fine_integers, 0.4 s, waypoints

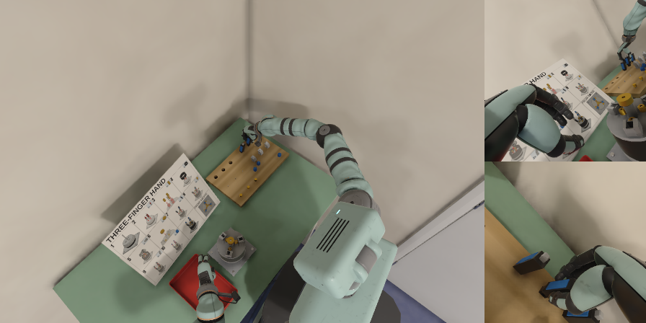R 596 -502 854, 1 0 -100, 99 -12 1, 13, tips 13 27 104, 20 53 105, 5 53 105. L 390 85 978, 23 -46 -86, -79 42 -44, 24, tips 13 -21 104, 18 -58 105, 4 -58 105. Base. Camera 130 259 2086, 30 -44 -85, -84 -54 -1
59575,-50216,85381,23508,20786,72,1328,1298,2703,10424,1972,5322,10508,477,5260,10504,38991,8491,97796,14542,-26292,8277,2426,1269,-2081,10445,1777,-5771,10546,352,-5763,10514,0,0,0

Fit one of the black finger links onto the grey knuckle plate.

59131,-48792,90753,22877,21644,27,30,1373,3948,9994,1878,4642,10311,453,4575,10220,38986,8486,97802,14541,-26285,8293,2407,1306,-2075,10410,1770,-5755,10623,354,-5778,10520,6,-9,0
